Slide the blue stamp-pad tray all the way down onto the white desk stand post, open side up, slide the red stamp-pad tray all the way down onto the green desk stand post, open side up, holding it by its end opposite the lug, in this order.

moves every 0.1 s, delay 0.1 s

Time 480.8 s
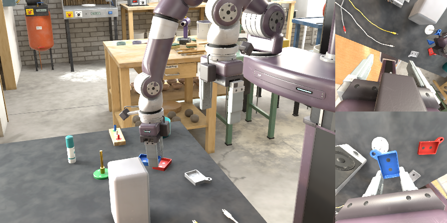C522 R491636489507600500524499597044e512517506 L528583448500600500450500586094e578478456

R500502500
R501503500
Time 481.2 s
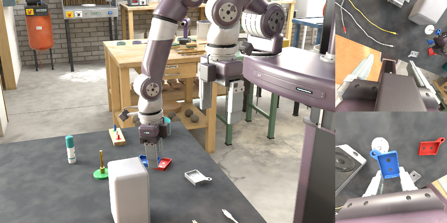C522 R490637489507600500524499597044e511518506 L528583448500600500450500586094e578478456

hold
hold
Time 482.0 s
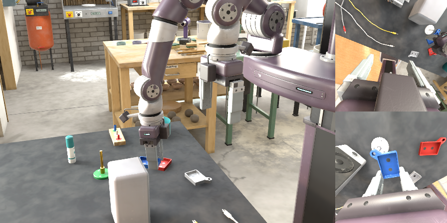C522 R490639489507600499524499597044e511519505 L528583448500600500450500586094e578478456

R501517500
R501518500
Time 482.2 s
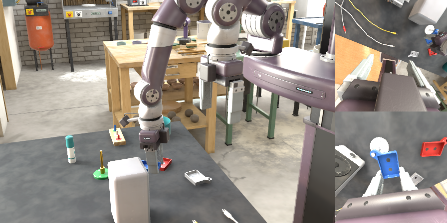C522 R490642489508600499524499597044e510522505 L528583448500600500450500586094e578478456

R501517500
R501515500
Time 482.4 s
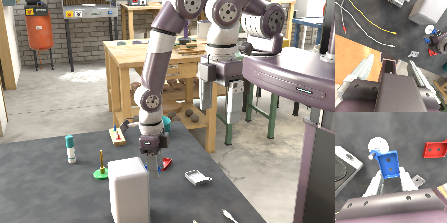C522 R490646489508600499524499597044e509526505 L528583448500600500450500586094e578478456

R501512500
R501508500
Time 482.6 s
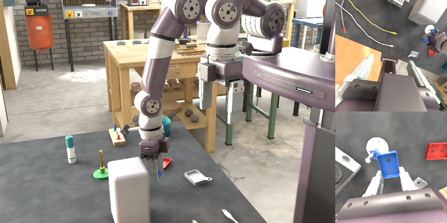C522 R490650489508600499524499597044e509529504 L528583448500600500450500586094e578478456

R501505500
R501503500
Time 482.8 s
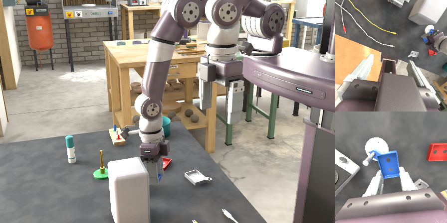C522 R490652489508600499524499597044e509531504 L528583448500600500450500586094e578478456

hold
hold
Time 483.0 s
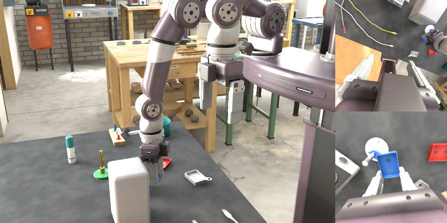C522 R490652489507600499524500597044e509531504 L528583448500600500450500586094e578478456

R500501500500500500500
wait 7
R501501500500500500520
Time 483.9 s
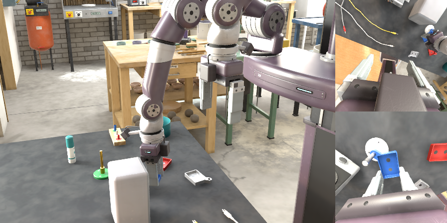C522 R490652489507600499525500597044e509531504 L528583448500600500450500586094e578478456

hold
hold
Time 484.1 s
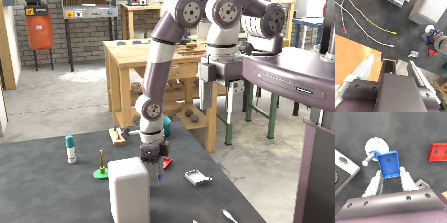C522 R490652489507600499525500597061e509531504 L528583448500600500450500586094e578478456

hold
hold
R501496501
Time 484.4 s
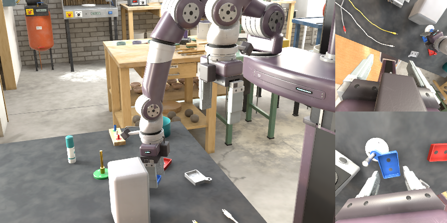C522 R490652489507600499525500597064e509531504 L528583448501600500450500586094e578478456

R501490501
R501488504500505500500
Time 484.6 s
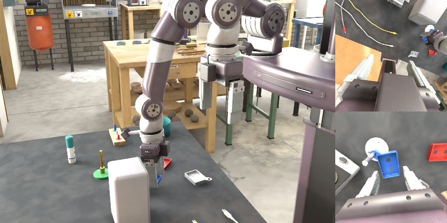C522 R490651489507600499525500597064e509530504 L528583448500600500450500586094e578478456

R501488510500513500500
R501491516500519500500
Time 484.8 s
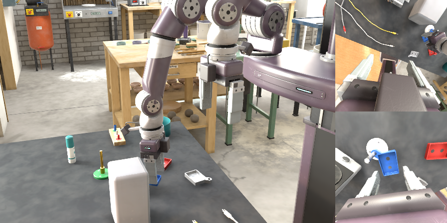C522 R490648490507600498527500596064e509527505 L528583448501600500450500586094e578478456

R502495520501523500500
R502497521501527501500
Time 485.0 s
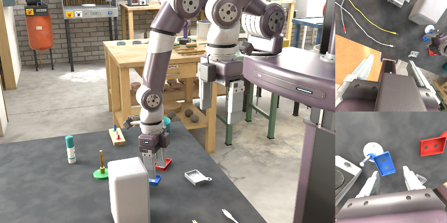C522 R490646493506600497541500591064e509524508 L528583448501600500450500586094e578478456

R502499521501530501500
R502500521501532501500
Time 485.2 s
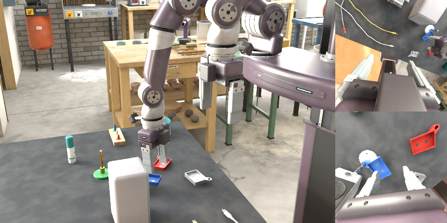C522 R491645498505600497559500581064e508523510 L528583448501600500450500586094e578478456

R502500521501533501500
R502501521502533500500
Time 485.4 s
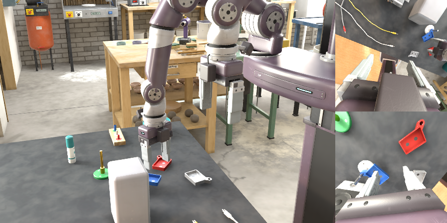C522 R491645503503600496577500564064e507522513 L528583448501600500450500586094e578478456

R502502521502533500500
R503504521502533500500
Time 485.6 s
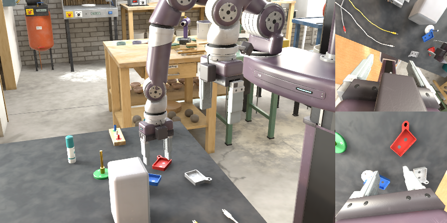C522 R491645507502600497591499541064e506521516 L528583448500600500450500586094e578478456

R503505521502532500500
R503507520502530500500
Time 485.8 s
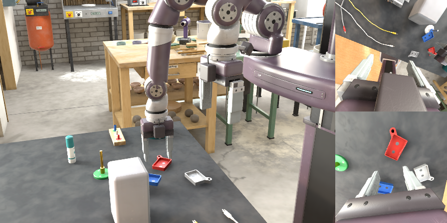C522 R491645512501600498599499517064e505521519 L528583448500600500450500586094e578478456

R503510518501527500500
R503513514501524500500
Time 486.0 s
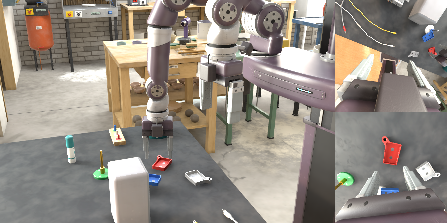C522 R492647516501600499600499493064e503522521 L528583448500600500450500586094e578478456

R502515509501520500500
R502512505501514500500
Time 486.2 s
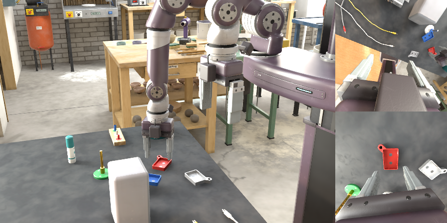C522 R492649520501600499597499474064e502524523 L528583448500600500450500586094e578478456

hold
R502501500
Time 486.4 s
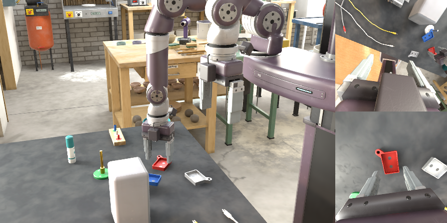C522 R492652521501600500593499463064e500526524 L528583448500600500450500586094e578478456

hold
hold
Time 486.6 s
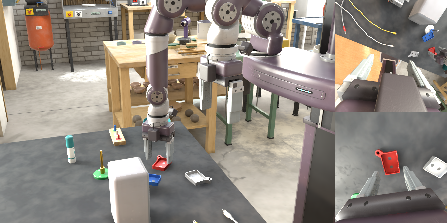C522 R492652521501600500593499462064e500526524 L528583448501600500450500586094e578478456

R502502500
R502506498
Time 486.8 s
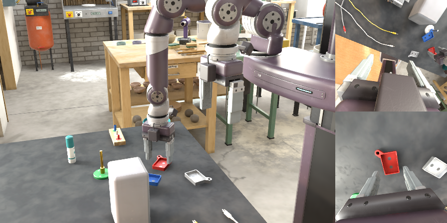C522 R492652521501600500593499462064e500526524 L528583448500600500450500586094e578478456

R501511497
R501513498
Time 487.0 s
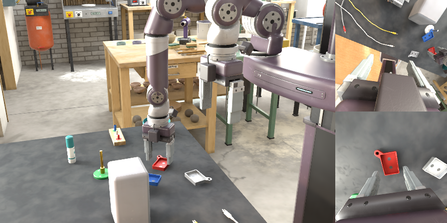C522 R492653521501600500593499462064e500528523 L528583448501600500450500586094e578478456

R501513498500500501500
R502510499
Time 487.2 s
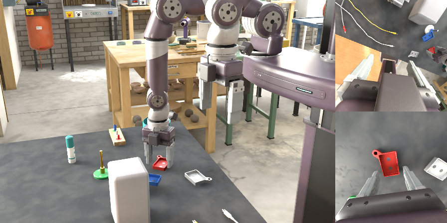C522 R492656520501600500593499462064e500530523 L528583448500600500450500586094e578478456

R501506500
R501503500
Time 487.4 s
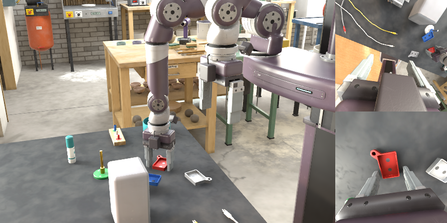C522 R492659520501600500593499462064e500533522 L528583448501600500450500586094e578478456

hold
hold
